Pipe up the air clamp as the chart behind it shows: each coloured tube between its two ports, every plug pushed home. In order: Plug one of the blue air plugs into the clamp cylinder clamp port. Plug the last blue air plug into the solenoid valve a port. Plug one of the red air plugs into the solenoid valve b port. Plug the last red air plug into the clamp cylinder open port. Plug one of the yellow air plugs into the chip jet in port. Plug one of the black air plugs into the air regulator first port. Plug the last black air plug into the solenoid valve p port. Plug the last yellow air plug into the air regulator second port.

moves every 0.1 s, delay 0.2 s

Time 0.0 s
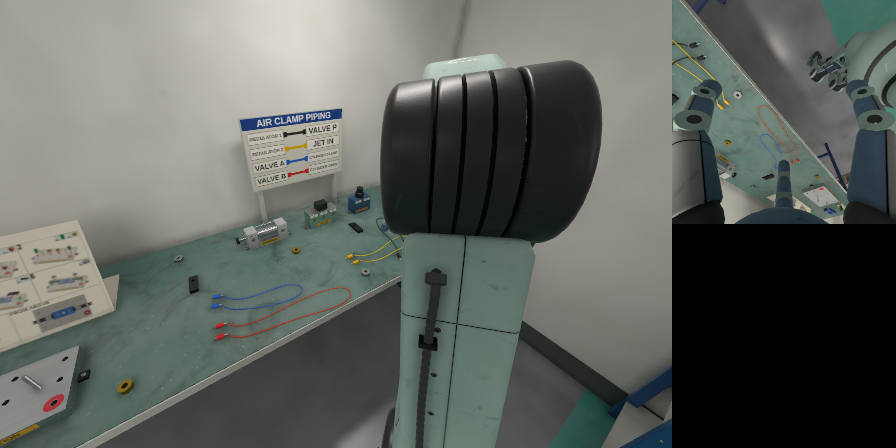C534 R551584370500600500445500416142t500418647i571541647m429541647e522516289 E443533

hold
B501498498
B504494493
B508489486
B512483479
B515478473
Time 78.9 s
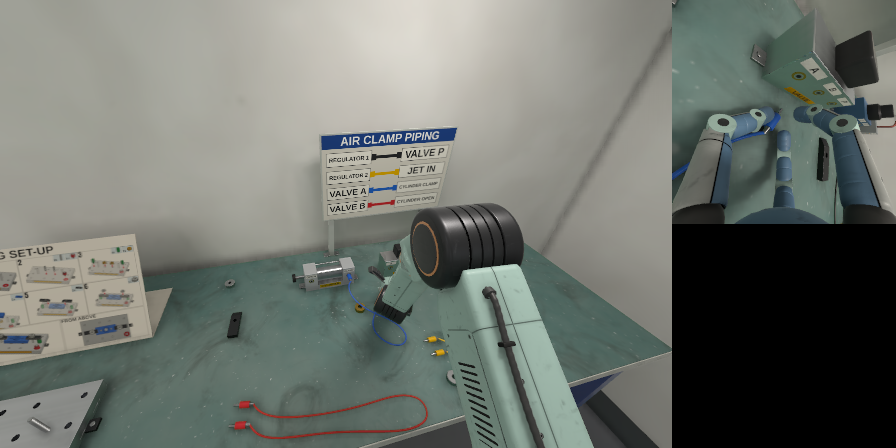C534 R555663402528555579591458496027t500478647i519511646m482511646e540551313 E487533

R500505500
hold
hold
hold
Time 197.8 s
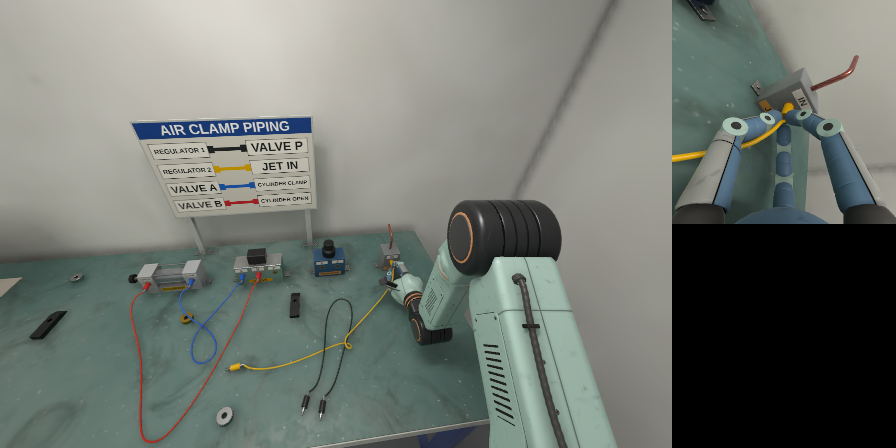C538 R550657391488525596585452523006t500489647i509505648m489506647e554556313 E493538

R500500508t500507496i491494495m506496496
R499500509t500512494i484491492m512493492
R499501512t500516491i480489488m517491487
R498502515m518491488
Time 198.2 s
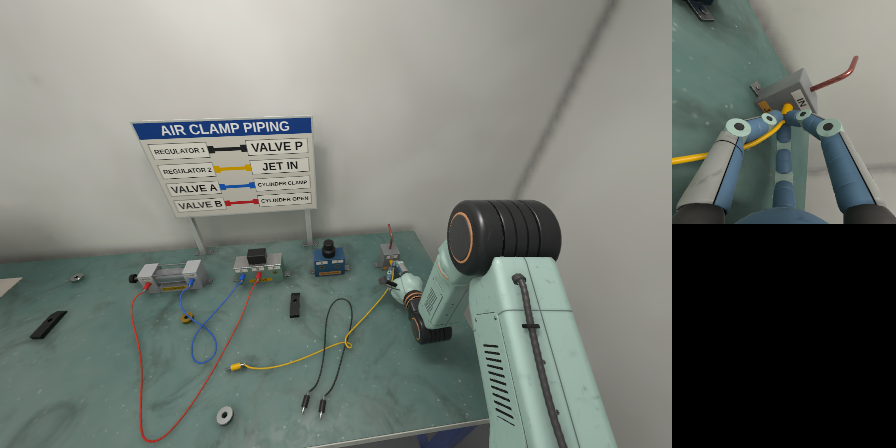C538 R550657391488525596585452523003t500490648i509505647m492504648e554556314 E493538

R498502517
R498503519
R498503520m518492489
Rt500516492
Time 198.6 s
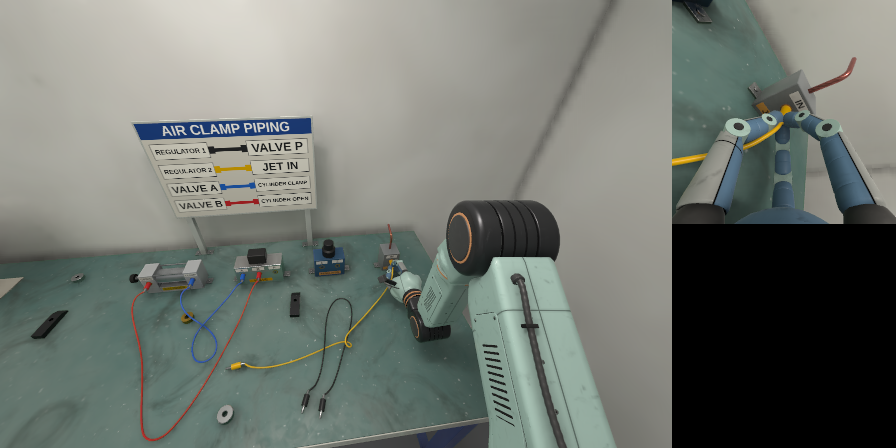C537 R550656393488525596585452523002t500490647i506504645m491503647e554557315 E493538

R498504516t500510494i490495495m512496493
R499504513t500498498i503502500m500504498
R499504510t500489499i512508502m492508500
R500504506t500488500i514509503m490509501
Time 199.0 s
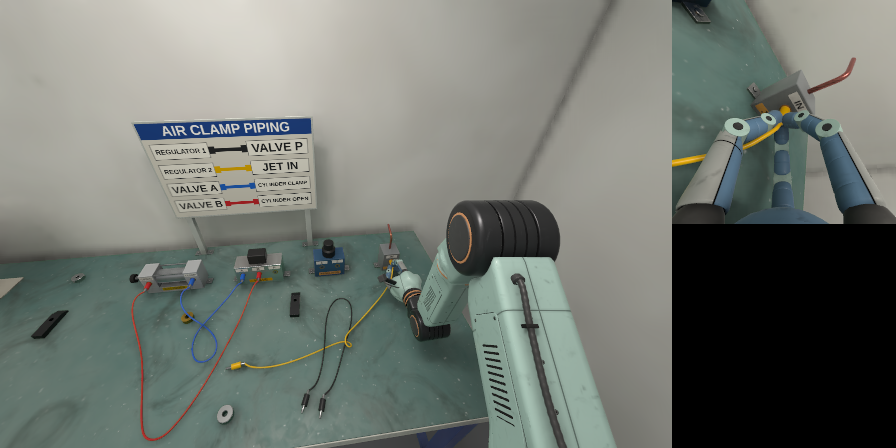C537 R550656393488525596585452523002t500489647i506503645m490502646e554557315 E493538

R500503500t500488501i517510505m490508502
R501500494t500495500i508505502m495504501
R501499494t500499500i502501500m499501500
Rt500502500
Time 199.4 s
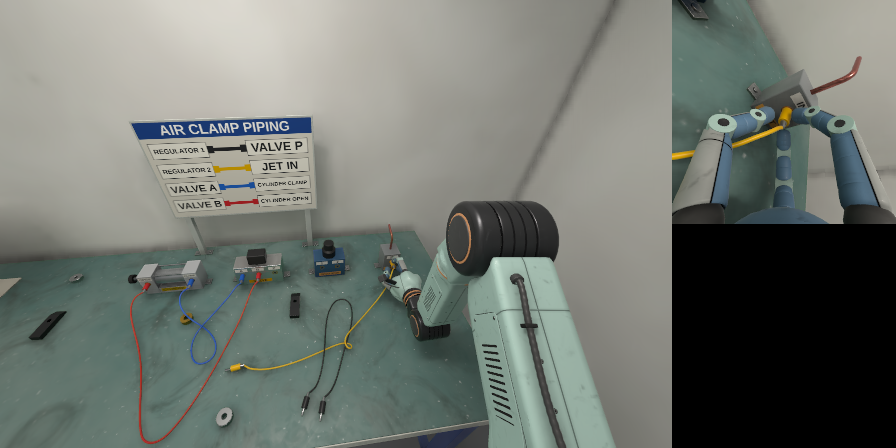C538 R550657393488525596585452523027t500478647i518511646m481511646e554557313 E493538

hold
Rt500501500i499499500
R500498499
R500490493500498500500
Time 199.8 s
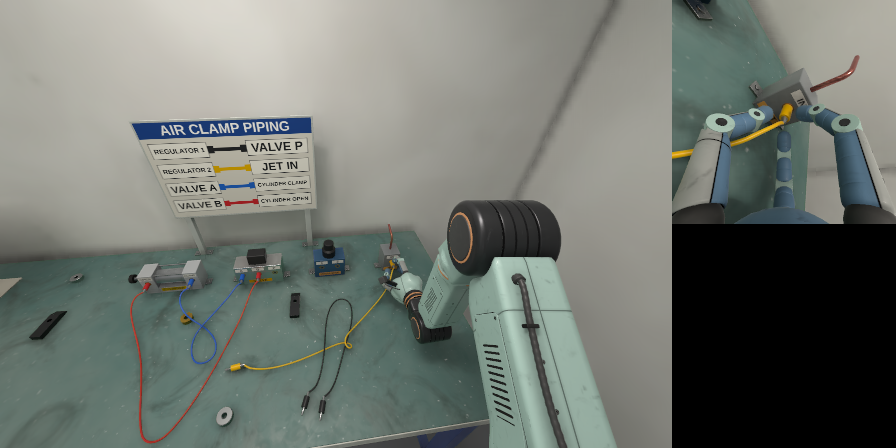C538 R551657392488526596585452523030t500477647i520512647m480512647e554556313 E493538

R500481487500496500500
R498478482499492500500
R495480479498487499500
R491487480498483499500
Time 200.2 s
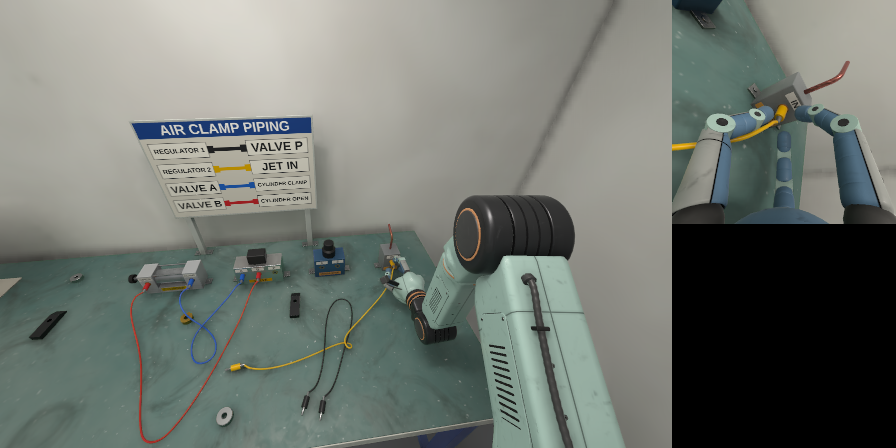C538 R550653388485526596584452526030t500478647i520511647m480512647e555552310 E493538

R489495484498481500500
R489500486498481500500
R488500487498481499500
R488500487498481499500
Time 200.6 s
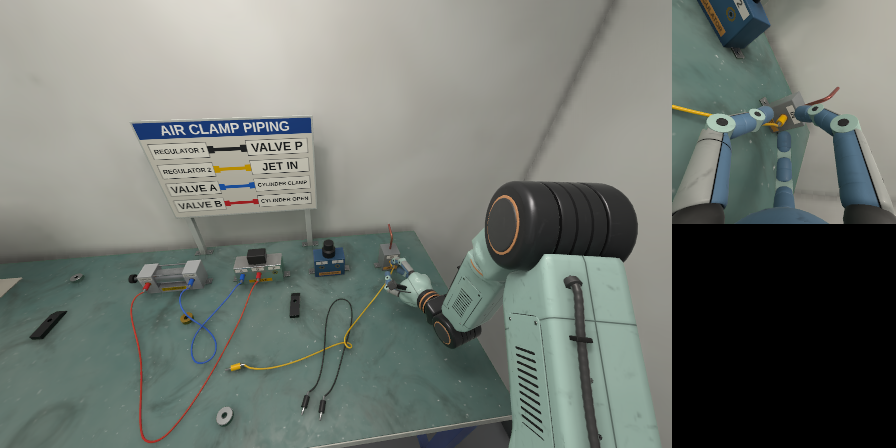C538 R546647380464529589575452545030t500478647i520511647m480512646e561545305 E493538

R488500487499481499500
R488500487499481499500
R487500487498481498500
R487500487498481498500
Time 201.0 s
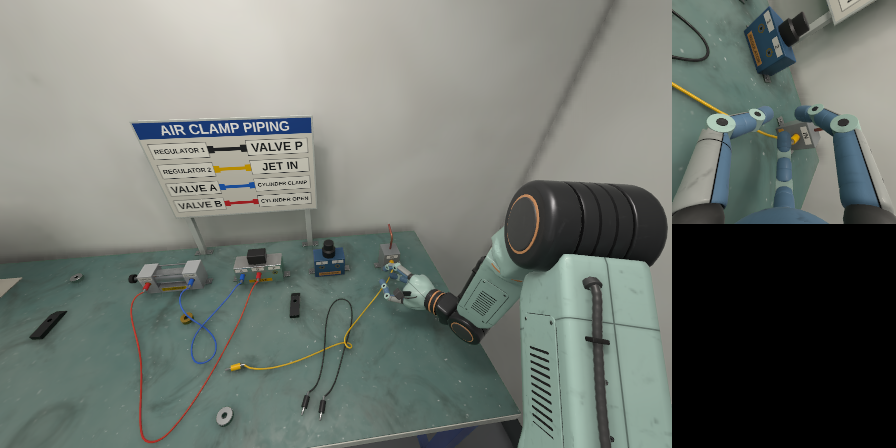C538 R540647374441531575559452566030t500478647i520511647m480512646e566545304 E493538

R487499487499481499500
R487500487499481499500
R487500488499481498500
R487500487499481498500
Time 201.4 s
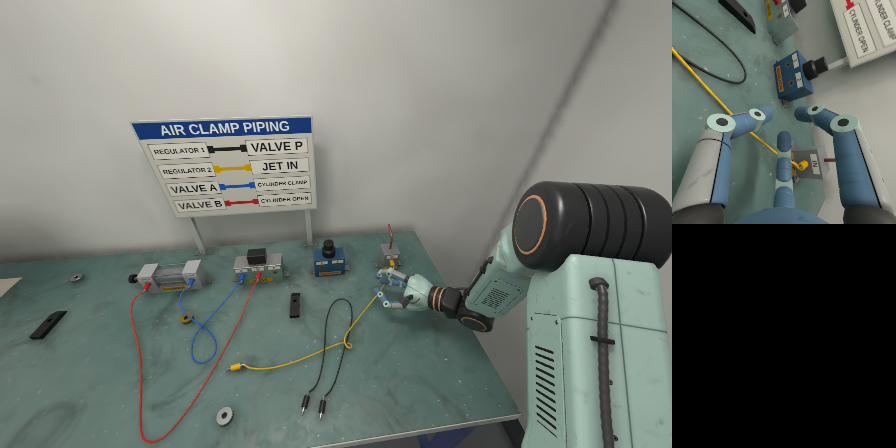C538 R534647367424534555537453580030t500478647i520511647m480512646e568545304 E493538

R487500487499482498500
R487500488499482498500
R486500488499481498500
R486500487500481498500
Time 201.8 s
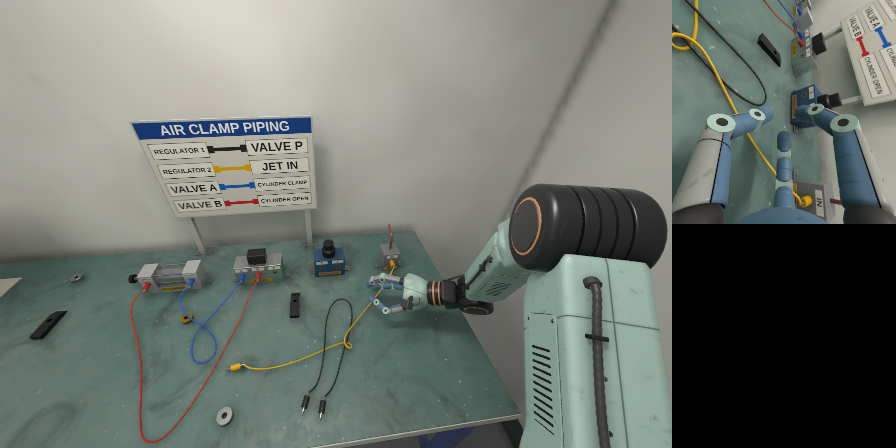C538 R528647361413537531512453588030t500478647i520511647m480512646e568547305 E493538

R486500487500481498500
R486499487500481498500
R486500487500481498500
R486500488500482498500
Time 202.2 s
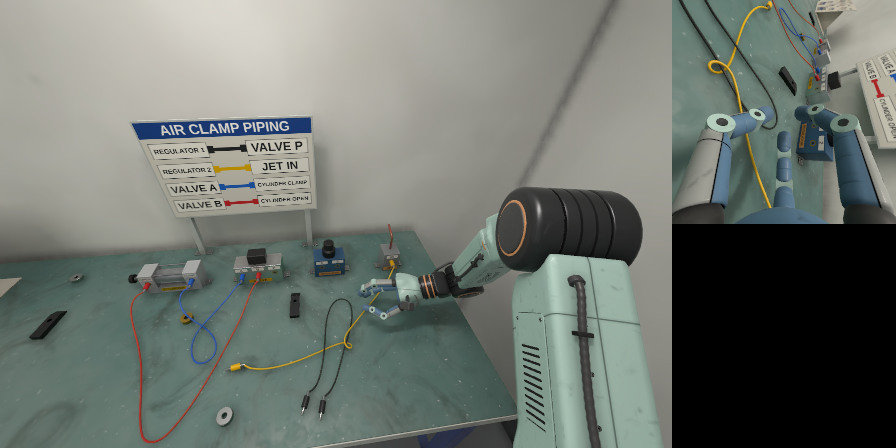C538 R521647355409540505485454588030t500478647i520511647m480512646e565549307 E493538

R485500488500482498500
R485500487501482498500
R485500487501481498500
R485499487501481498500
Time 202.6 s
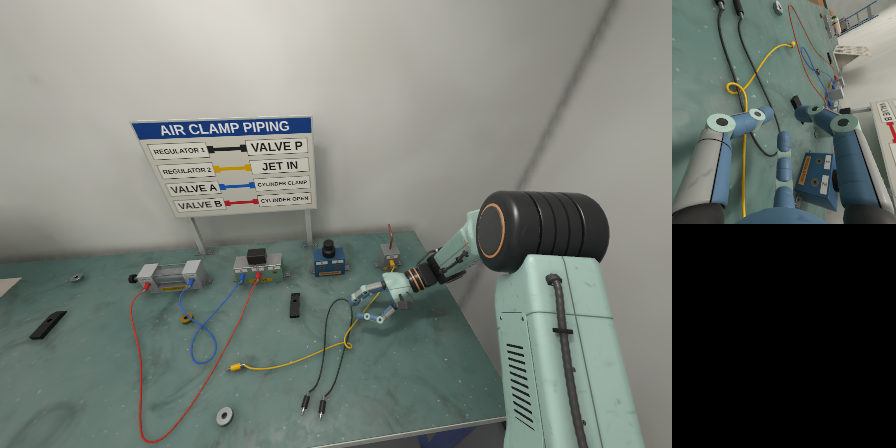C538 R515647348412543480460455580030t500478647i520511647m480512646e560551309 E493538

R485500487501482498500
R485500487501482498500
R485500487501481499500
R485500487501482499500
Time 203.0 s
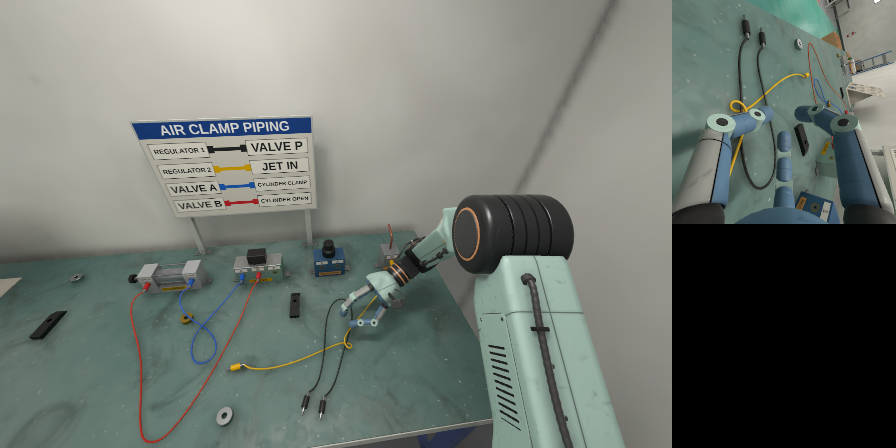C538 R509647342423547457438455564030t500478647i520511647m480512646e554553311 E493538

R485500486501482498500
R485499486502481498500
R484500486502481499500
R484500486501482499500
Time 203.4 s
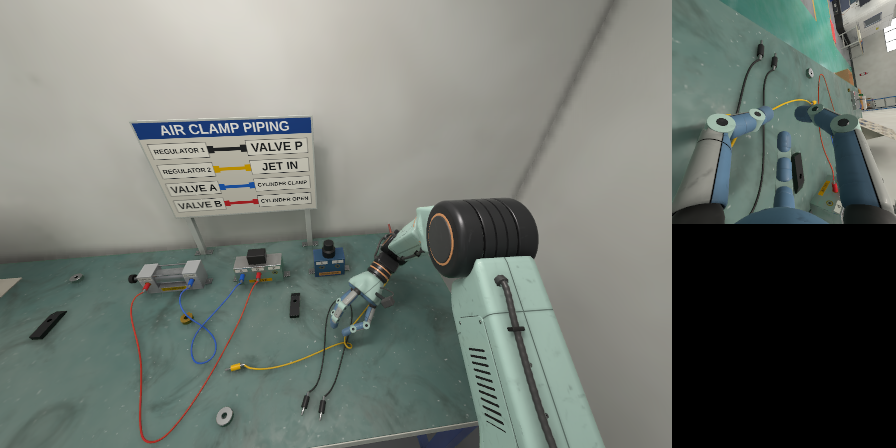C538 R503647335438549438421456544030t500478647i520511647m480512646e545556312 E493538

R485500486501482499500
R484502484502481499500
R484506481502482499500
R484514475502484499500
